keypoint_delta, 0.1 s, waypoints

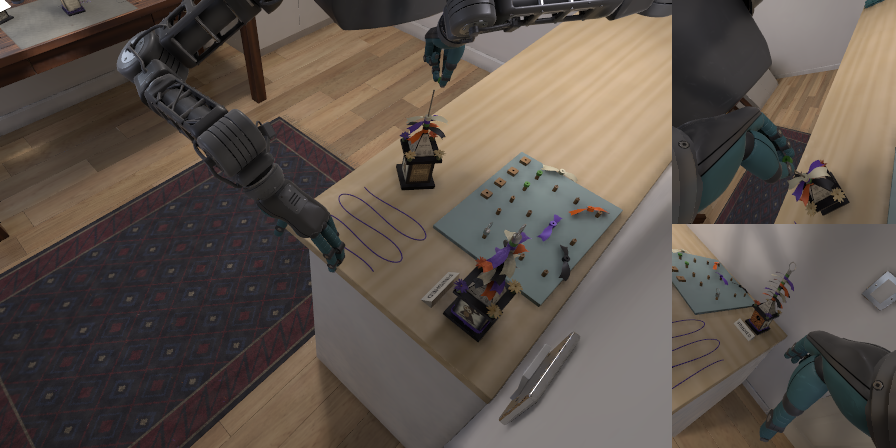R -42 596 428, 0 100 -1, 90 0 -43, 96, tips 15 -12 123, 21 106 124, 4 106 125, -13 107 122. L 229 508 798, 3 100 0, 9 0 -100, 6, tips 15 -34 124, 24 -55 126, 6 -56 126, -10 -40 64. Base. Camera 1612, 1 79 62, 100 -1 0

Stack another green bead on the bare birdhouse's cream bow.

R501499500501501500501501500t500500500r500500500 L485505504497500505498500492t500498500i499502499m501501500r500500501 B500500500
